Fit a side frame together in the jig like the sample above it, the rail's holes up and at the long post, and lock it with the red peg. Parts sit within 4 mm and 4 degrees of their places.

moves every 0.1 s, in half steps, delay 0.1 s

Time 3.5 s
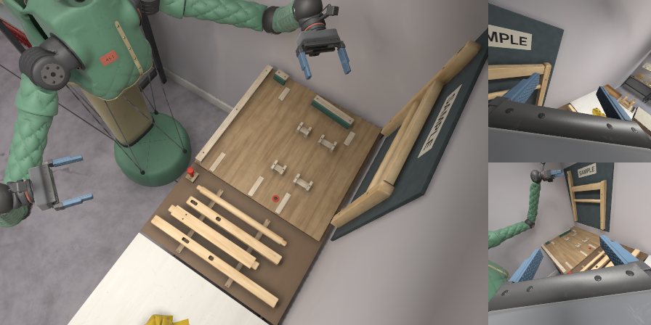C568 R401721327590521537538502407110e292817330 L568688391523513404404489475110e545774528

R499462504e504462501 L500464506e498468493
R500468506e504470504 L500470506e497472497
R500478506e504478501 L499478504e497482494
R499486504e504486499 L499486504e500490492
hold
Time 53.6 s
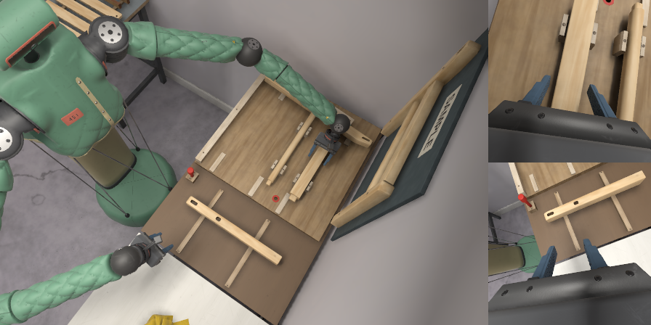C568 R441814296538584540573500431052e300782237 L603863398471585456417500555072e516778489

L451440461500480500500e498478534
L433468443500470500500e493490535
L426486433500466500500
L421496432500466500500
L423498433500466500500
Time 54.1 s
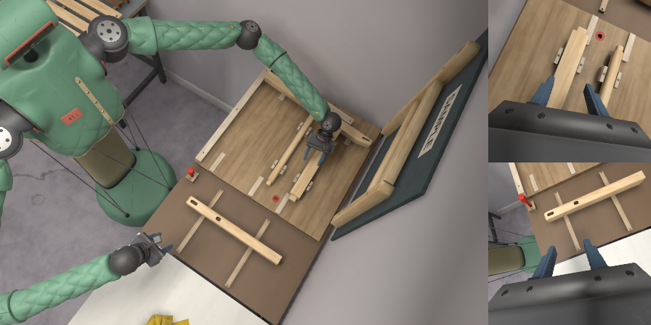C568 R441814296538584540573500431052e300782237 L590849387480585451407500537057e514771502

L423498433500466500500
L420498433499466501500
L420498433500466503500
L420496433501464501500
L423496433500464500500e512496470
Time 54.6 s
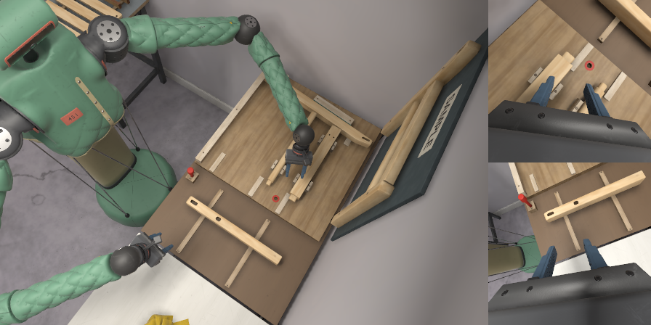C568 R441814296538584540573500431052e300782237 L567850368498585448400499503057e513769506

L421498435500464500500
L423498436501466501500
L420498436501464501500
L423500439500464500500
L421500437500464500500
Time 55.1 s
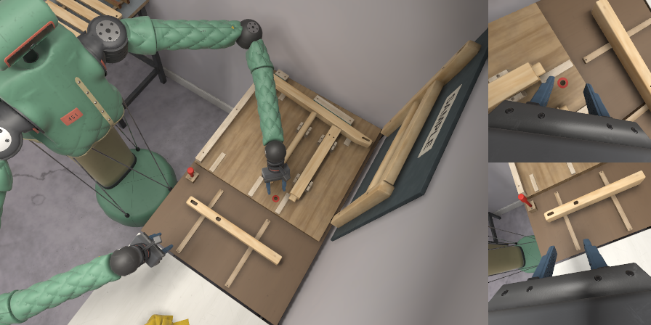C568 R441814296538584540573500431052e300782237 L547850351515586451404499471057e516771498

L423498436500466500500e509536428
L424498437500466500500e507538421
L421500437501464501500e506540414
L421500440501464501500e502544409
L424498440500466500500e499542404
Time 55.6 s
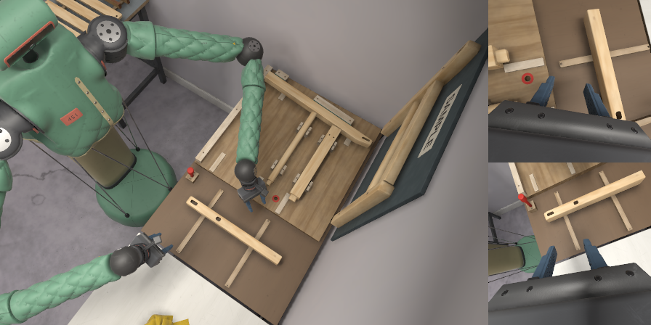C568 R441814296538584540573500431052e300782237 L528851336528586458417499444057e517778483

L420498439500466500500e496542398
L427498446501468499500
L441498457501474499500
L456498468500480500500
L467498476500484500500
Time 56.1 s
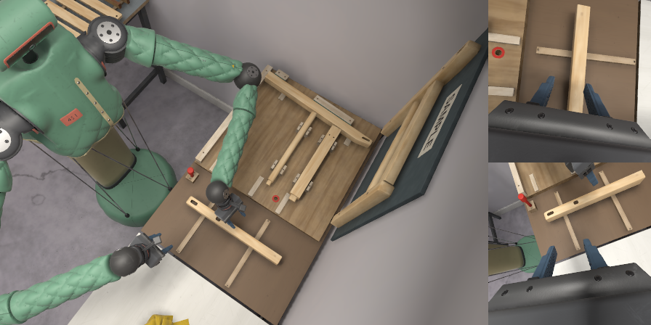C568 R441814295538584540573500431052e300782237 L507851320540586469438500421057e514790458

L477498486500488500500
L487498493
hold
hold
hold
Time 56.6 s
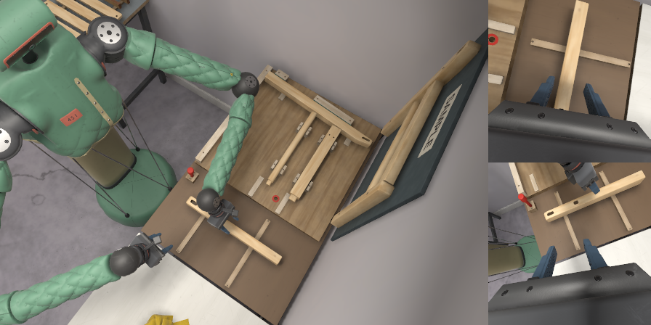C568 R441814296538584540573500431052e300782237 L503851317542586472444500417057e513792453

hold
hold
L501498504
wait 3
L501532504
L503564506499498501500e487526493
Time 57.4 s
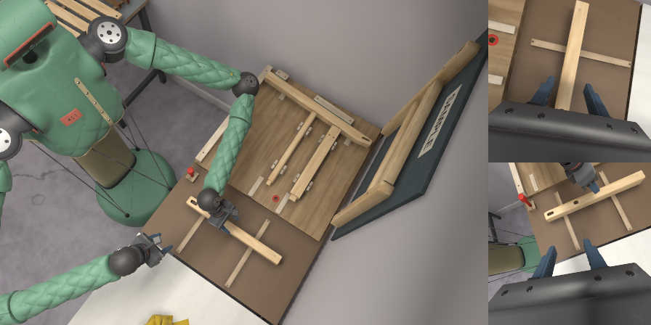C568 R441814296538584540573500431052e300782237 L503852317542586472444500417057e513792454

L501574504
L501564501
L499556504
L499544504500500500500
L500538503
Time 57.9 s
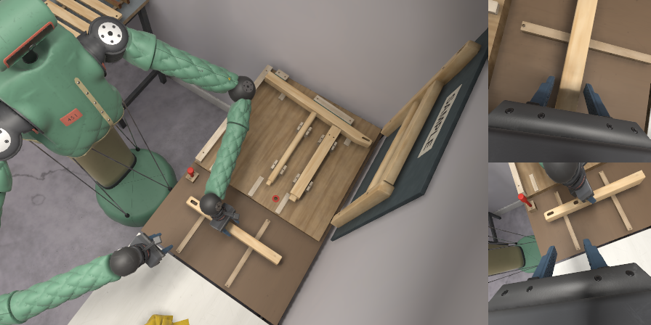C568 R441814295538584540573500431052e300782237 L504870317541587472445500417057e510799454

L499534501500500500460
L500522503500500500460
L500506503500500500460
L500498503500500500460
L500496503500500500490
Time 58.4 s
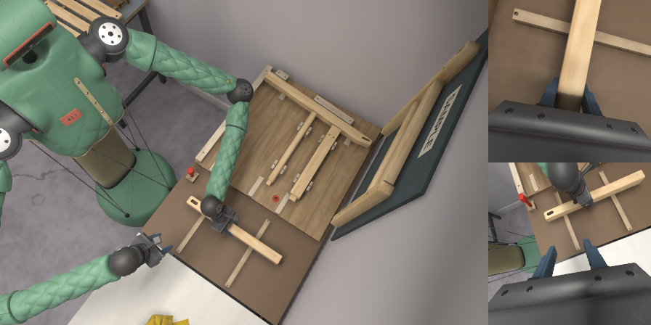C568 R441814295538584540573500431052e300782237 L504876317541587473445500417040e508803453

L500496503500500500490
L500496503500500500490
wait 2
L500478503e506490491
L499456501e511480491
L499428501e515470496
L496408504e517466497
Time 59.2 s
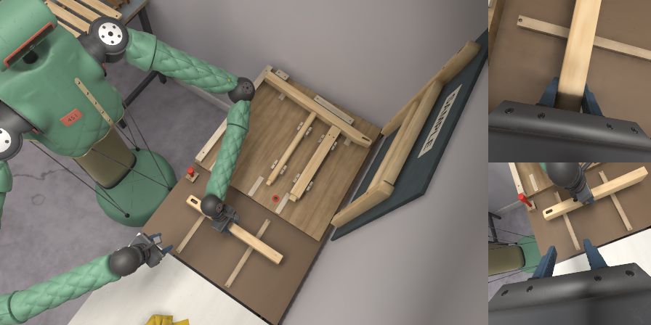C568 R441814295538584540573500431052e300782237 L504871317541587473445500417040e509800453

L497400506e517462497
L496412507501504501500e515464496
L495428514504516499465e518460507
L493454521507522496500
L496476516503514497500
